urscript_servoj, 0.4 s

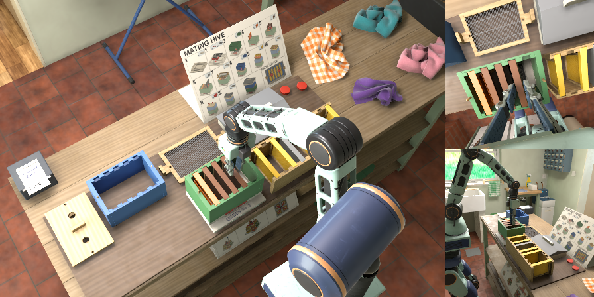R joints 11 15 16 117 -5 48 7, 436 25 1030, 0 1 -100, 1 -100 -1, 23. Torso joints 405. Base. Camera -152 502 2403, 42 -30 -86, -56 -83 2
servoj([0.1840, 0.2673, 0.2718, 2.0456, -0.0840, 0.8433, 0.1263])
rq_move(212)
set_torso([0.405])
set_base([0.000, 0.000, 0.0000])

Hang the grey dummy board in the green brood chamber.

servoj([0.2882, 0.2047, 0.2316, 2.0164, -0.0489, 0.9324, -0.0406])
set_base([0.000, 0.000, -0.0001])
